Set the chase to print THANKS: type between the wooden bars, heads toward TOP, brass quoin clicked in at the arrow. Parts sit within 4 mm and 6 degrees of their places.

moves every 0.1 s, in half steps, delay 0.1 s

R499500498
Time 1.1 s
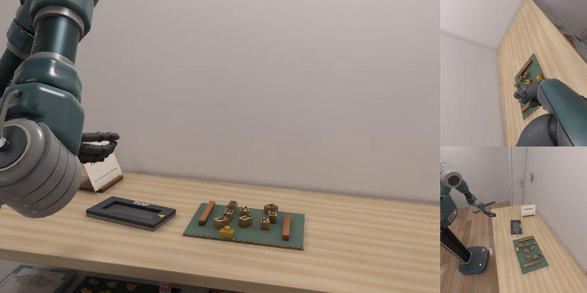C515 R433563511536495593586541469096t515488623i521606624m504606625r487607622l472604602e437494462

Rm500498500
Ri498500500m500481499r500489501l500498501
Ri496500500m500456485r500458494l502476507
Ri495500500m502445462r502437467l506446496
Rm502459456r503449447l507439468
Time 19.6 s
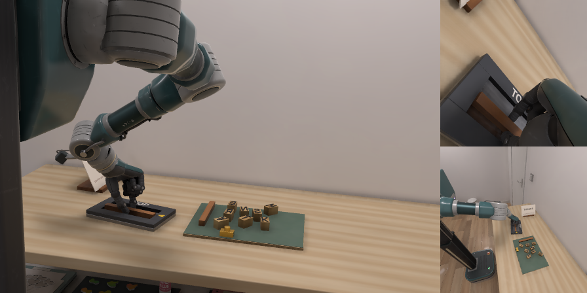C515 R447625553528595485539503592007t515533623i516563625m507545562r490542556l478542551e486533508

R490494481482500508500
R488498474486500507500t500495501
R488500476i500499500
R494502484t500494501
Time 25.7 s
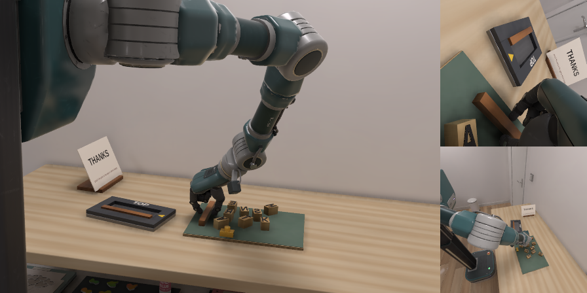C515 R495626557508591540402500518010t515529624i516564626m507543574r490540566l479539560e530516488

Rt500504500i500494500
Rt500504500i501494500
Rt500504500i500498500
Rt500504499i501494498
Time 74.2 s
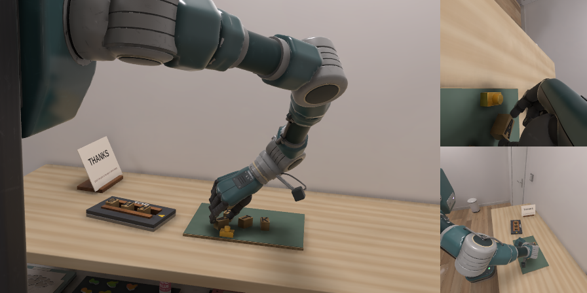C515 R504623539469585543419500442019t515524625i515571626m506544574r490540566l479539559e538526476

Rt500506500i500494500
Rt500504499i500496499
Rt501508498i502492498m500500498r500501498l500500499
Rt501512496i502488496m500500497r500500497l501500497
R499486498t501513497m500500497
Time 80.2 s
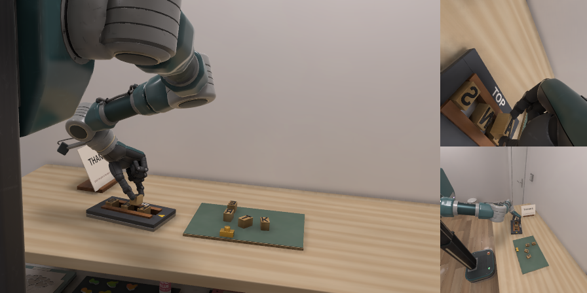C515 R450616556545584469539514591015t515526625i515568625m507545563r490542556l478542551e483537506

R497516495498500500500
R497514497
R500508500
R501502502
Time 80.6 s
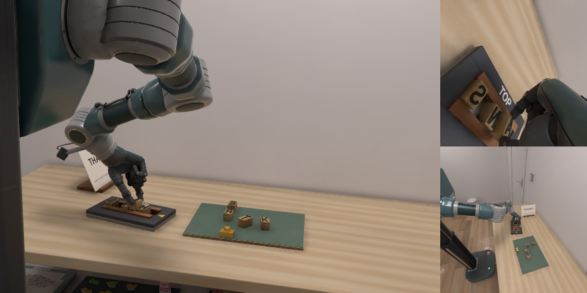C515 R450620555545583467538515591015t515526625i515568625m507545563r490542556l478542551e481539506

R500504500509502496500
R495506495518500494500
R496512493518500492500
R496516491514500493500
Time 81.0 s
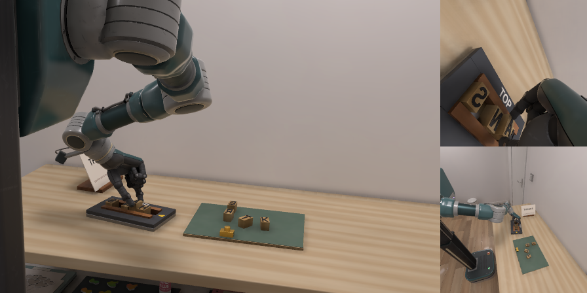C515 R450621555546584472539509592016t515526625i515568625m507545563r490542556l478542551e481540505

R497512495509500496500
R497504497
hold
hold
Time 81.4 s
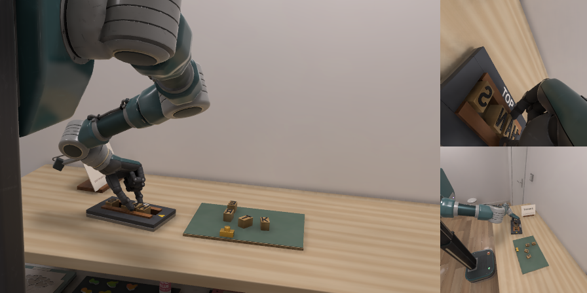C515 R450623555549584478539501592016t514526625i515568625m507545563r490542556l478542551e480541505

Rt502507499i501494499
Rt501500500i500500501
Rt500499500i500501500
Rt500498500i500502500
R500502498498500500500t500498500
Rt500497500i500503500
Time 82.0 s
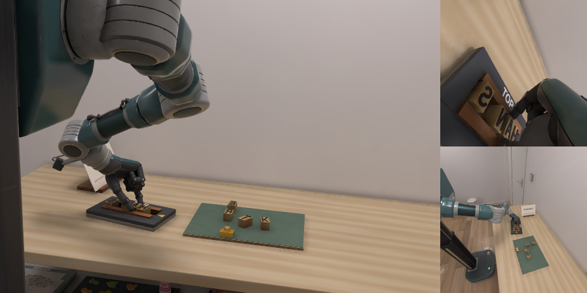C515 R450623555549584478539501592018t514524625i515569626m507545563r490542556l478542551e480541505

Rt501494500i501507500m500499504r500500503l500499503
Ri500508500m500498507r500499504
Rt501497500i500508500m500498508r500498508l501498506
Ri500506500m500500506l500499504
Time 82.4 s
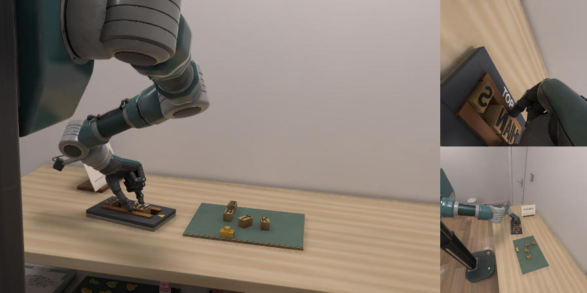C515 R450623555549584478539501592023t514520625i515571625m507544565r490542558l478541552e480541505

Rt500501500m500501504l500500503
Ri500499500r500500502l500500502
R499488498i500497500m500500502
R499468496i500496500r500500501e510478509
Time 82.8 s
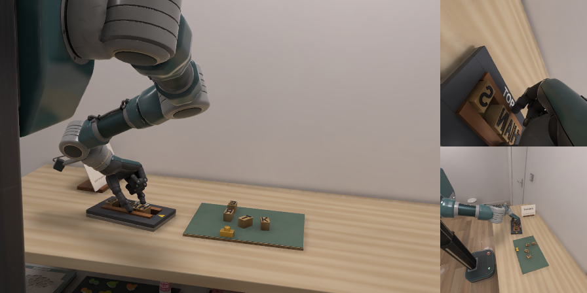C515 R450623555549584478539502592028t515518625i515578625m507544573r490540565l478540557e480542505

R518454494500502500500l501500501
R548452492500508500500
R579462489500514500500l501500501
R599478486500518500500e578482485
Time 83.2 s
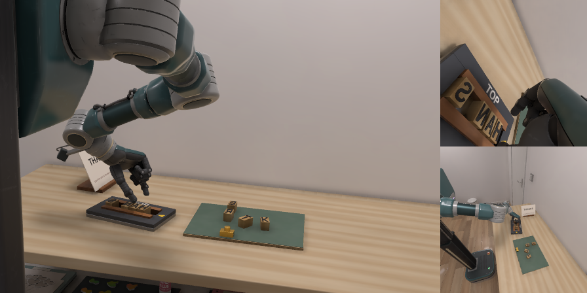C515 R453616554549584477540501592025t515519625i515575625m507543574r490540566l478539559e486536506

R607492484500520500500e577484481
R610498483500520500500e574486476
R609498485502520499500e571490471
R607498484502520499500e568490468
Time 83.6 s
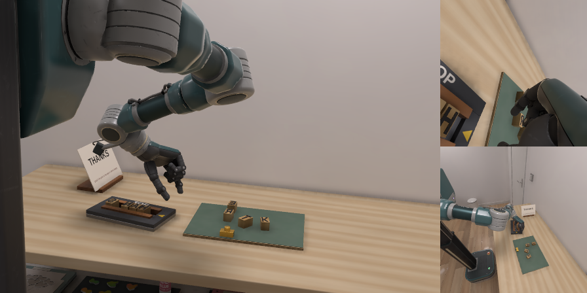C515 R477613551545585471553501585025t515519625i515574625m507543574r490540566l479539559e503533502

R608498482500520500500e564490467
R608498482500520500500e560488466
R603500485500518500500e552490468
R595502485500516498500e543494470
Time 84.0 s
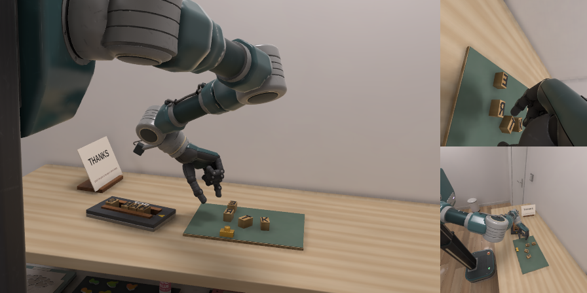C515 R500612547540585465565500576025t515519625i515574625m507543574r490540566l479539559e517530495

R578504487500512498500e534496474
R556510490
R533508494500502500500
R511504497
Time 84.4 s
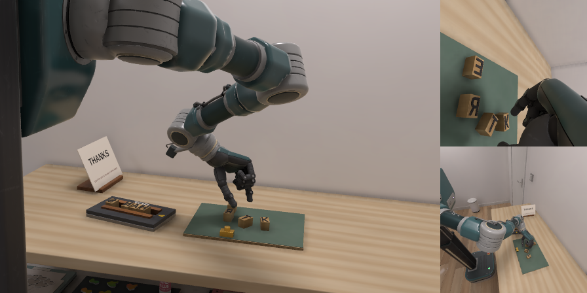C515 R517614545537585462571500570025t515519625i515574625m507543574r490540566l479539559e525529489

hold
hold
hold
hold
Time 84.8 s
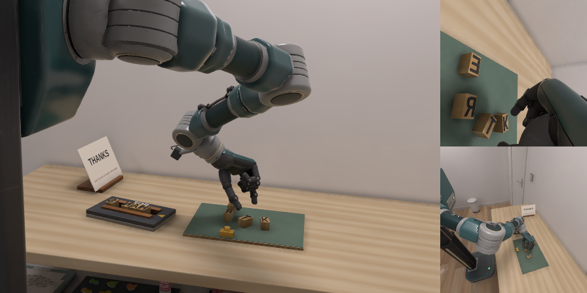C515 R518614544537585462572500570025t515519625i515574625m507543574r490540566l479539559e526529488

R499518498
R497538497
R497544497
R496534499
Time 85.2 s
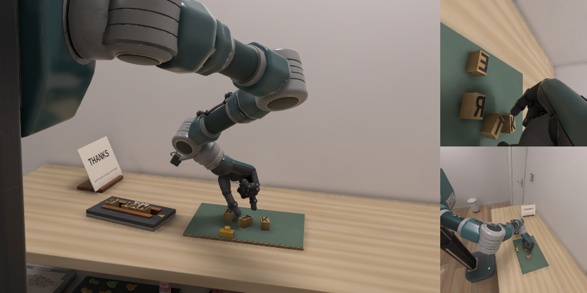C515 R518618544537585462572500570025t515519625i515574625m507543574r490540566l479539559e524532488

R498518500
hold
hold
R499498498
Rt500504500i500498500
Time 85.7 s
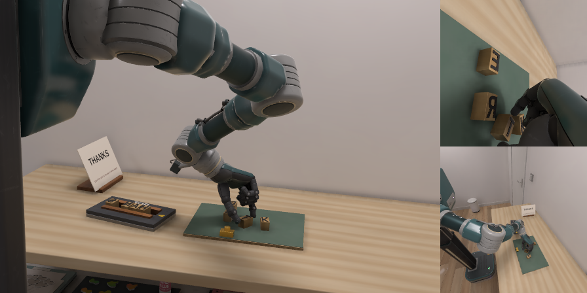C515 R518623544537585462572500570025t515519625i515574625m507543574r490540566l479539559e523535489

Rt500506500i500496500
Ri500496500
Rt500506499i500496500
Rt500505499i500496500
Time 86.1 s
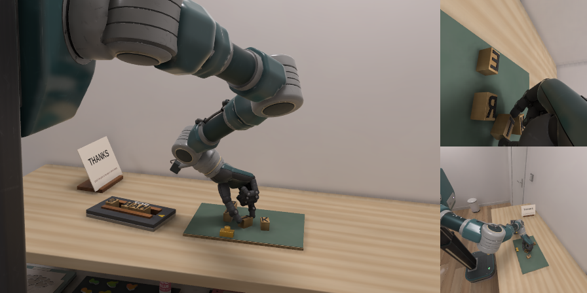C515 R518623544537585462572500570018t515524625i515571625m507543574r490540566l479539559e523535489

Rt500505500i500495500
Rt500503499i500496499
Rt501507498i501492498m500500497r500501498l500500498
R499496498t501511497i502489497r500500497
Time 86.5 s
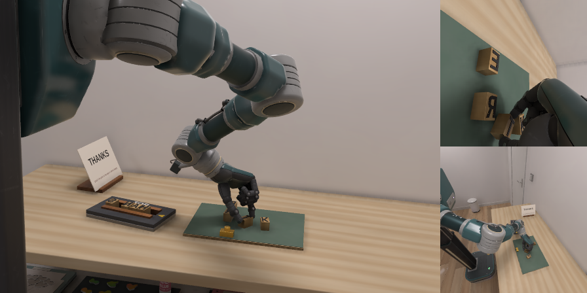C515 R518623544537585462572500570016t515526625i515569625m507543574r490540566l479539559e523535489

R499480498m500500497l501500497
R494464499500498500500t501511498m500500497r500500497
R477454500500496500500m500500497r500500497l501501498e504474509
R454454503498494500500m500500497l500500498
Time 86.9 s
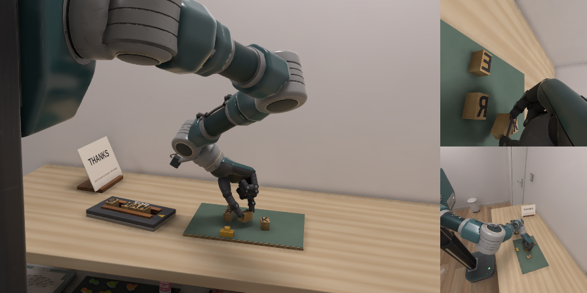C515 R518620544537585462571500570015t515526624i516569625m507543571r490540563l479539556e524533488

R426466506497488503500m500500497r500500497l500500498
R407482507495482505500
R399494507493480504500t501511497m500500497r500501497l500501498
R399498509493480502500e447504536
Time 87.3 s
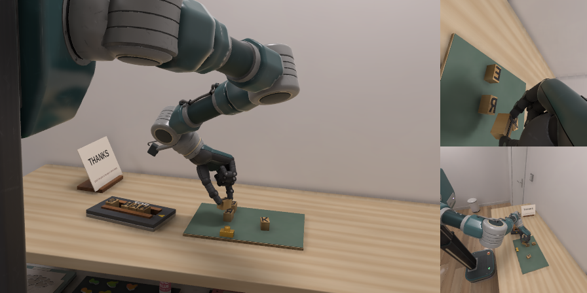C515 R505613546539585464565503576015t515527624i516569625m507543567r490540559l479540554e521530492

R399500509493480504500m500500497r500501498l500501498
R399498509495480505500
R399500507495480505500
R401502508495480503500m500502499r500501499l500501499e439508528
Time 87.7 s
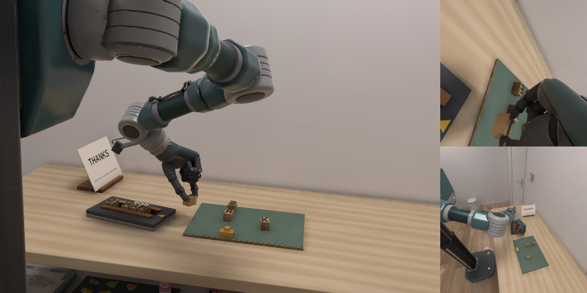C515 R481613548542584466551509585015t515527624i516569625m507544563r490541557l478541552e510531499

R410504506495482503500e440506526
R422506507495486503500
R443512504498490501500r499502499
R463516501
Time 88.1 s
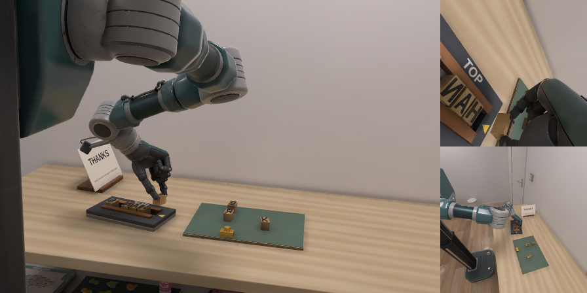C515 R465614550544584468541513590016t515527624i516569625m507545563r490542556l478542551e498533504

R482512499500498500500
hold
hold
hold
R499506498
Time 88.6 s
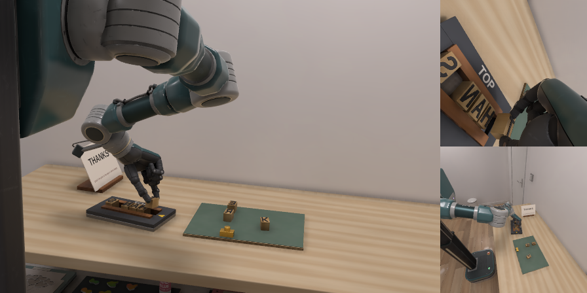C515 R461616551545584468539514591016t515527624i516569625m507545563r489543556l478542551e494535504

R497514495
R497518495502500499500
R499514498
R500508502
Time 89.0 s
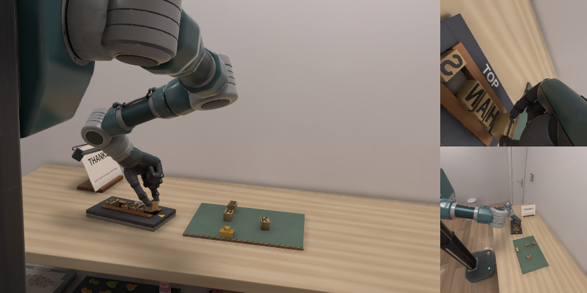C515 R461619550545584469539513591016t515527624i516569625m507545563r489543556l478542551e493537504

R499502504
R498502500509500496500
R495506495516500494500
R494512490518500492500
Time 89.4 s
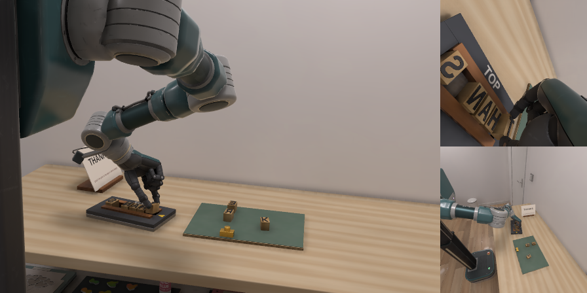C515 R461620551545584470539512591016t515526624i516569625m507545563r489543556l478542551e493538504

R496514493516500494500
R497510495
hold
hold
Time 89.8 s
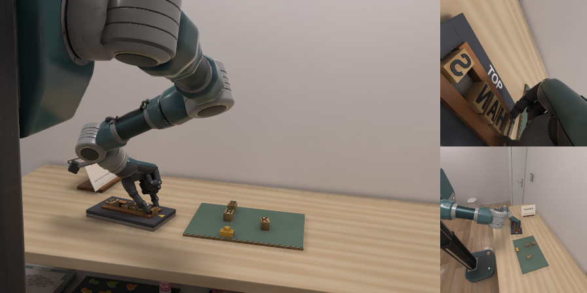C515 R460622550549585480540499592016t515527624i516569625m507545563r489543556l478542551e491540503

hold
Rt501505499i500495499
Rt500499500i500499500
Ri500501500
Rt500498500i500502500
Rt500498500i500502500
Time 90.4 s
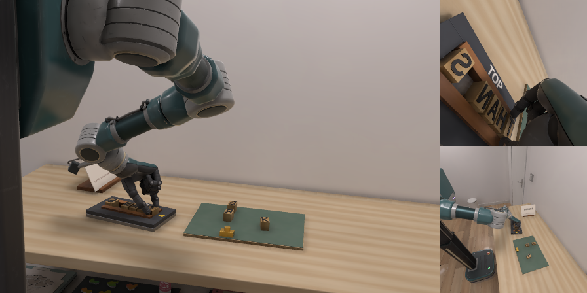C515 R461622550549585480540499592018t515525624i516570625m507545563r489543556l478542551e491540503

Rt500497500i500502500
hold
Ri501500500
Ri500499500
hold
R499488498e501488504
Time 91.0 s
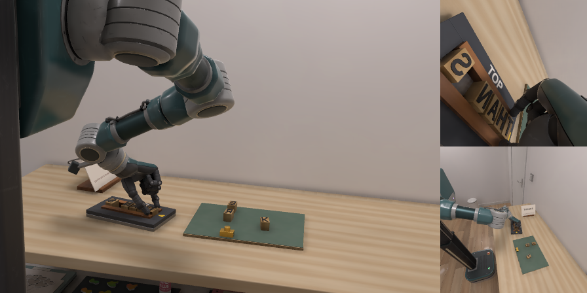C515 R461622550549585480540499592022t514522624i516572625m507545563r489543556l478542551e491540503

R499468498
R511456497500492498500t501499500i500501500m500499504r500498504l500499503
R531460491500480498500m500498507r500499504
R546472489500470500500t500499500m500498507r500498507l501498506
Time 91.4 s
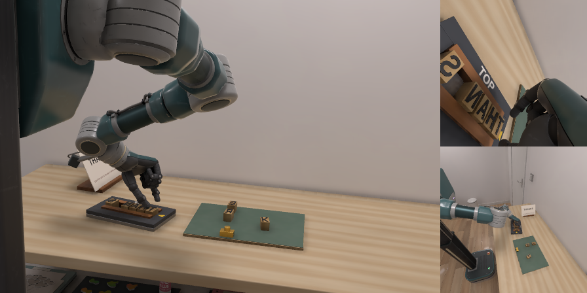C515 R461617550550585481538499593022t515522624i516571625m507545563r490543556l478542551e494536504

R546484489500464500500t500499500i500501500m500499507r500500504l501499503
R542492490499462498500r500500503e563466481
R539496492499462498500m499500503r500500502l500500502e559466478
R539496492500462500500e561470472
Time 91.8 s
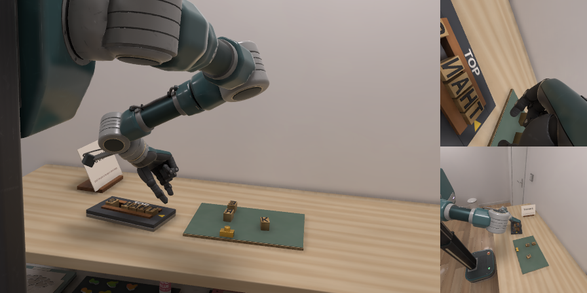C515 R471613548553584494514499599022t515521624i516573625m507543572r490541563l478540556e508529500

R542498490500462500500r500500502e562468468
R542500488500460500500i499500500r500500502l501500501
R542500490500460500500m500501501
R542500490498462500500r500499501e566492445
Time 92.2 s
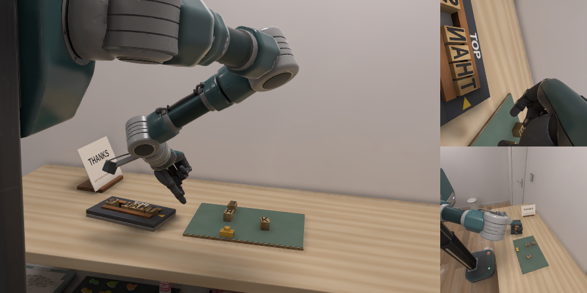C515 R480613547553584509485499599023t515521624i516573625m506543573r490541565l478540558e521523494

R542498490498462500500l500499501e566500436
R542500488500462500500e566502428
R544498491502462500500e559494430
R544500491500462500500e548484440
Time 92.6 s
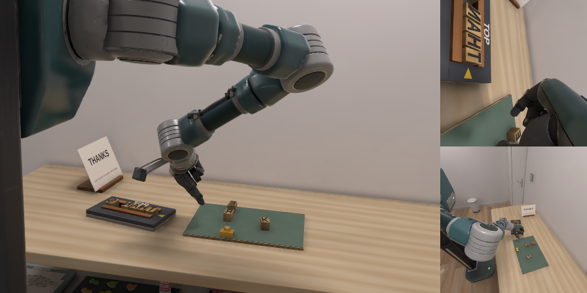C515 R489613546549584523458500591023t515521624i515573625m506544574r490540566l478539559e534521482

R543498492500460498500e537472454
R543498492500460498500e532470457
R544500491500462500500
R544500491500462500500
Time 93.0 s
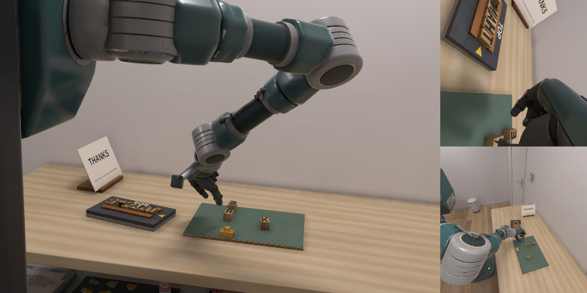C515 R497613545542584535437500577023t515521624i515573625m506544574r490540566l478539559e543517471

R546498491500462500500
R544498491498462500500
R543500492498462500500
R543500492500460500500
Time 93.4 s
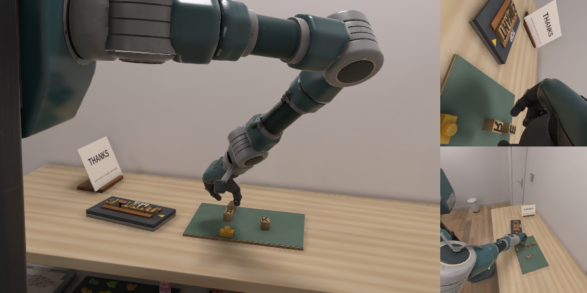C515 R508613543529584546416500554023t515521624i515573625m506544574r490540566l478539559e548514461

R543500492500460500500
R544498491500462500500
R543498492500462500500
R543500492498464500500
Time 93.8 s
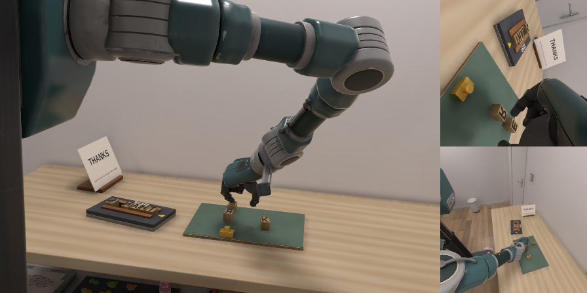C515 R517613542515584552404500528023t515521624i515573625m506544574r490540566l478539559e550517455

R543502492498466500500
R541504494500472500500
R537508493500482500500
R526508494500492500500
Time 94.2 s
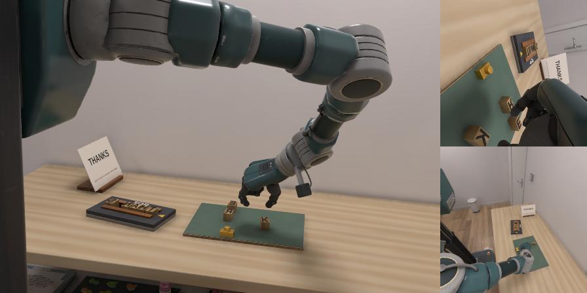C515 R526614541502584554400500504023t515521624i515573625m506544574r490540566l478539559e550520455

R511504497
hold
R496498499500500500500
R499498498
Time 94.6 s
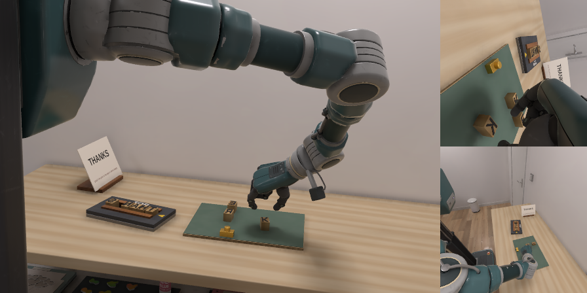C515 R530615541500584554400500500023t515521624i515573625m506544574r490540566l478539559e549521455

R499498498
R498508500t500504500i500495500
R498524501500502500500
R498532501500504500500t500501500i500499500
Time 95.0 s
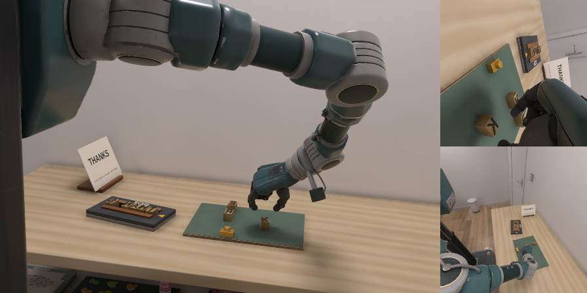C515 R530616541500584554400500500020t515522624i515571625m506544574r490540566l478539559e549522456

R498532501t500505499i500495499m500500499r500500499l501500499
R498526500t500501500i500498500m501500500r501500500l501500500
R497520497t500502500i500497500
R497512497t501505499i501494499m500500498r500500498l500501499
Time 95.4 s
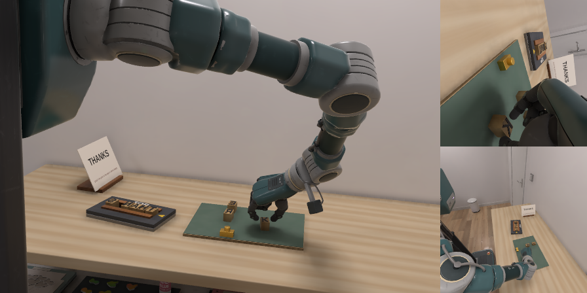C515 R530622541501584554400500502015t515526624i515568625m506544574r490540566l479539559e547526458

Rt500500501i500499500m499500500r499500500l500500501
Ri500502500l500500501
hold
R498498500t500499500m500500501
